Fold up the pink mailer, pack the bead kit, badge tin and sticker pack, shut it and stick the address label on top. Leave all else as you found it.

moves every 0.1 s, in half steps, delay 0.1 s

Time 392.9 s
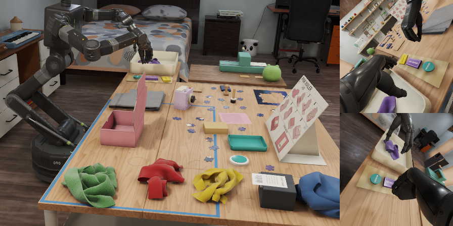C522 R465663874502600507528493596000t515542624i521551625m504550625r487551622l472553609e397632804 L457656924514598489420518557085t515503624i521403625m504403625r487402622l472403606e407614999

Rt501502499i500497499m500500501
Rt501501500
R503500508500496500500t500494501i500506501m500508502r499508501l499507502
R512502519500492500500t500476502i502525503m499527503r499521503l497523502
R516504525500490500500t500462501i501534502m500538501r500538501l498533500
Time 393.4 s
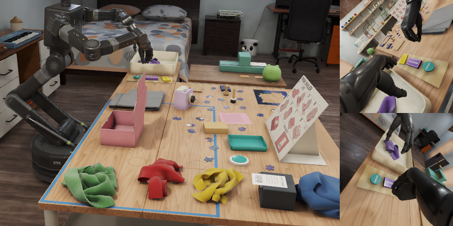C522 R465664875502600507527493596000t515540624i522551626m504551626r487552622l472554610e398632805 L457656924514598489420518557085t515503624i521403625m504403625r487402622l472403606e407614999

R516506527500490500500t500464500i499532500m501536499r500531500l502528498
R514506527500488498500i498523497r502519498l502520496
R514504525500488498500r501511498l502512496
R516504525500490500500m500503499r501507498l501507497
R516504525500490500500
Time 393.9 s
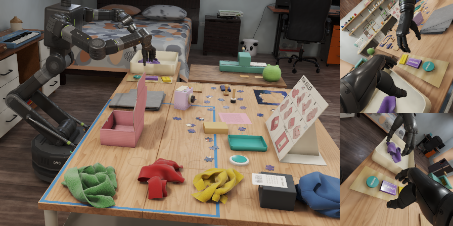C522 R469665882501600507517493598077t514500625i521592626m504594626r488590623l472592608e404633814 L457656924514598489420518557085t515503624i521403625m504403625r487402622l472403606e407614999

R516504525500488498500
R516504525500488498500
R516506525500490500500
R514506525500490500500
R514506523500490498500
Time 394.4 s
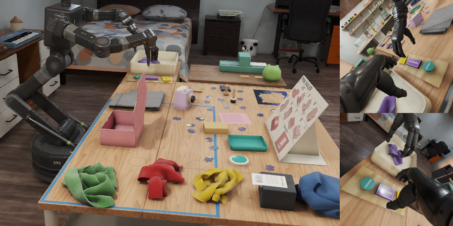C522 R474667889500600507508493599080t514499625i521594625m504594625r488595621l473593608e409632824 L457656924514598489420518557085t515503624i521403625m504403625r487402622l472403606e407614999

R512508519500490498500
R509512515500494500500
R505516510500496500500
R502520506
R500522502
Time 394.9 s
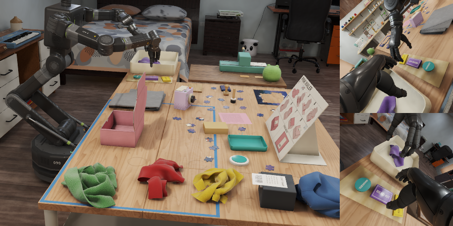C522 R477670894500600507501493600080t514499625i521594625m504594625r488595621l473593608e412631832 L457656924514598489420518557085t515503624i521403625m504403625r487402622l472403606e407614999

R500524500
R498524500
R498524498
R498526498
R498526498
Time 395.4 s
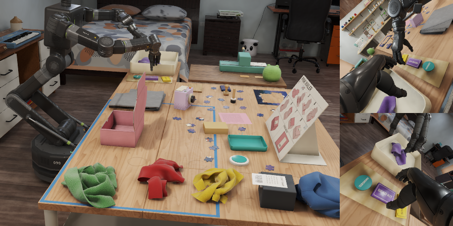C522 R478677894500600507500493600080t514499625i521594625m504594625r488595621l473593608e412634834 L457656924514598489420518557085t515503624i521403625m504403625r487402622l472403606e407614999

R498524500
R498514500
R498504500500498500500
R498498498
hold
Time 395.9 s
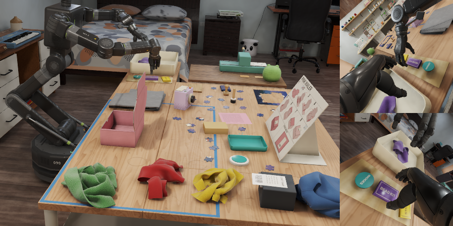C522 R478682894500600507500493600080t514499625i521594625m504594625r488595621l473593608e411636835 L457656924514598489420518557085t515503624i521403625m504403625r487402622l472403606e407614999

R498498498i500498500m500498500r500498500l499499500
R498510498t501503500i500496500m500496500r500496500
R496524498
R496532498
R498534498t500501500i500498500
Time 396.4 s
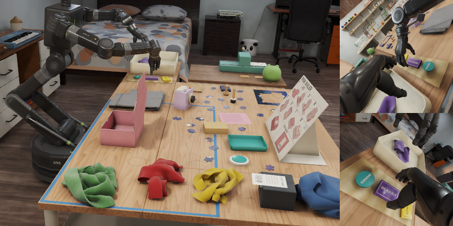C522 R478685894500600507499493600075t515501625i521591625m504591625r488592621l473589609e411637836 L457656924514598489420518557085t515503624i521403625m504403625r487402622l472403606e407614999

R498534498t500508500i500495500m500497499
R498532498t500501500i501500500m499500500e499506508
R498520500i500501500m500501500
Rm500501500
hold
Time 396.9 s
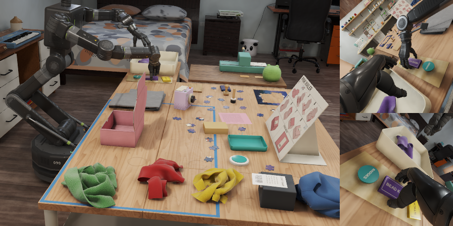C522 R478693894500600507499493600069t515505625i521589625m504590625r488591621l473589609e410639838 L457656924514598489420518557085t515503624i521403625m504403625r487402622l472403606e407614999

hold
Rt500502499i500495500m500496500r500495500l500498500
Rm500495500l500497500
Rt500503499i500495500m500495500r500495500l499498500
Rt500506500i500495500m500495500r500495500l499501499
Rt500506500i500495500m500495500r500495500l499503498
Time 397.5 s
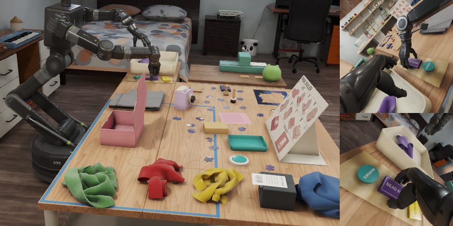C522 R478694894500600507499493600064t515506624i521585625m504586625r488587621l474583611e411639838 L457656924514598489420518557085t515503624i521403625m504403625r487402622l472403606e407614999

Rt500506500i500495500m500495500r500495500l499504498
Rt500505500i500495500m500495500r500495500l499508498
Rt500505500i500495500m500495500r500495500
Rt499500500i501500500m500495500r500495500
Rt500507500i500498500m500499500r500495500
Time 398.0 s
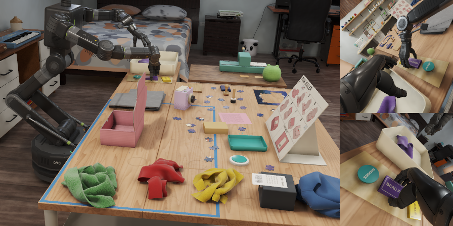C522 R478694894500600507499493600052t515512624i521579625m504579625r488579621l473588610e410639838 L457656924514598489420518557085t515503624i521403625m504403625r487402622l472403606e407614999

Rt500516498i500494499m500499499r500499500
Rt501525496i499489498m500497499r500498500
Rm500496499
Ri500487498m500493499
hold
